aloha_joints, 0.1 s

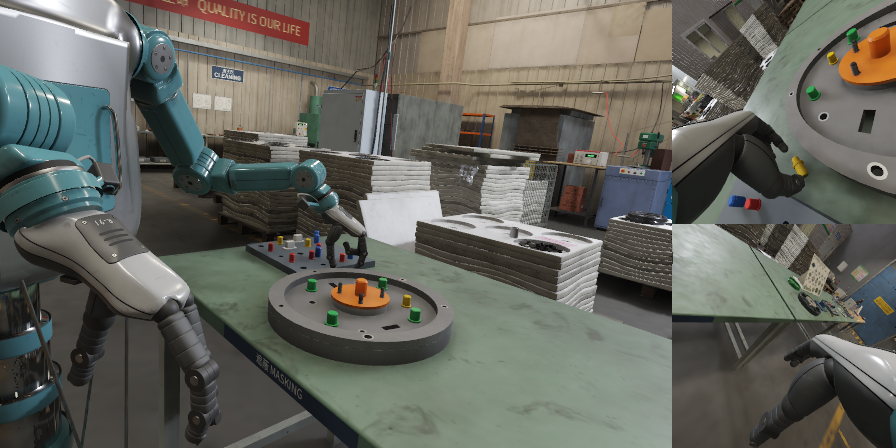R joints 19 11 -11 121 6 -96 15, 473 -206 137, 0 0 -100, 100 0 0, 96, tips 15 -12 123, 21 106 124, 4 106 125. L joints -5 39 14 103 31 -63 16, 418 484 40, -1 0 -100, -95 -30 1, 25, tips 15 -19 124, 16 -74 125, 6 -44 74. Torso joints 352. Base. Camera 693 -434 342, -31 93 -21, 94 34 9
[-0.096, 0.675, 0.249, 1.792, 0.534, -1.092, 0.287, 0.26, 0.015, -0.019, 0.124, 0.016, -0.074, 0.125, 0.006, -0.044, 0.074, 0.337, 0.196, -0.199, 2.105, 0.099, -1.671, 0.270, 1.00, 0.015, -0.012, 0.123, 0.021, 0.106, 0.124, 0.004, 0.106, 0.125, 0.352, 0.000, 0.000, 0.000]

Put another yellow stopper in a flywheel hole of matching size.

[-0.095, 0.668, 0.242, 1.776, 0.528, -1.075, 0.282, 0.27, 0.015, -0.018, 0.124, 0.016, -0.075, 0.125, 0.007, -0.044, 0.074, 0.338, 0.196, -0.199, 2.105, 0.099, -1.671, 0.270, 1.00, 0.015, -0.012, 0.123, 0.021, 0.106, 0.124, 0.004, 0.106, 0.125, 0.352, 0.000, 0.000, 0.000]
